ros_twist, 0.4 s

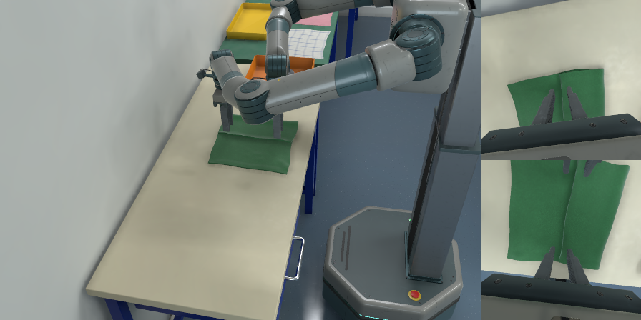R 469 65 905, 0 0 -100, -3 -100 0, 30. L 654 55 906, 0 0 -100, -3 -100 0, 30. Base. Camera 225 1429 1949, 21 -74 -64, -97 -22 -6

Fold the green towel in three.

right_twist: {linear: {x: 0.003, y: 0.203, z: 0.013}, angular: {x: -0.01, y: 0.00, z: 0.00}}
right_gripper: {position: 0.030}
left_twist: {linear: {x: 0.003, y: 0.210, z: 0.011}, angular: {x: 0.00, y: 0.00, z: 0.00}}
left_gripper: {position: 0.030}
cmd_vel: {linear: {x: 0.000, y: 0.000}, angular: {z: 0.000}}
